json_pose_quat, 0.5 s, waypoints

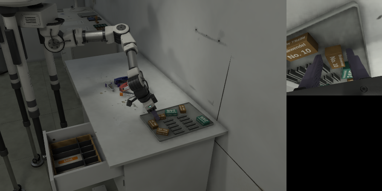R 801 -208 172, 43 16 -89, -34 94 0, 44. Base. Camera 843 -1331 942, -8 86 -50, 100 9 0
{"arm": {"position": [0.801, -0.208, 0.172], "rotation": [0.231, -0.167, 0.958, 0.041], "gripper": 0.044}, "base": [0.000, 0.000, 0.000]}

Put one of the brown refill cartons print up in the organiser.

{"arm": {"position": [0.801, -0.208, 0.171], "rotation": [0.230, -0.167, 0.958, 0.041], "gripper": 0.026}}
